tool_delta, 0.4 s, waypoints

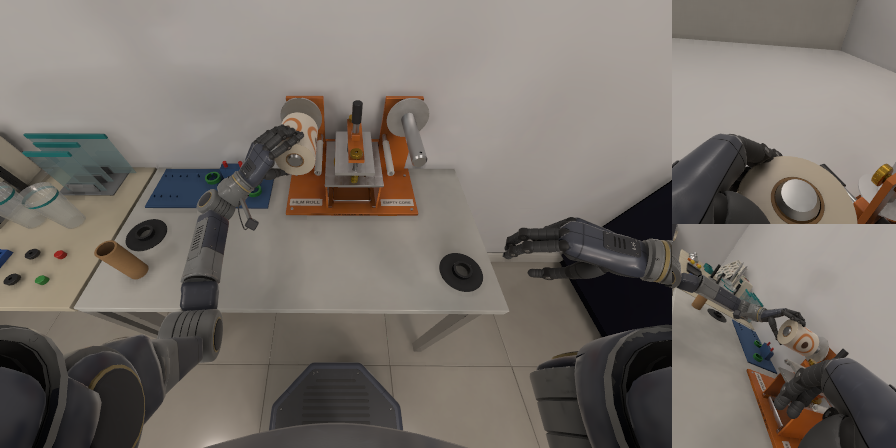R 338 407 207, -41 88 24, -77 -47 44, 49, tips 15 15 125, 24 79 126, 6 79 125, -10 40 66, -21 39 59. L -105 415 516, 74 17 65, -27 96 6, 96, tips 17 12 123, 21 -108 123, 5 -96 126, -12 -94 122, -28 -96 106. Base. Head 0 54. Camera 670, 0 81 58, 100 0 0

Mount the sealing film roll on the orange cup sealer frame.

R500500500500500500501t500499500i500500500m500500501r500500500l500500500 L462502532500499501488t494462501i499530506m500519498r500502500 B500500500
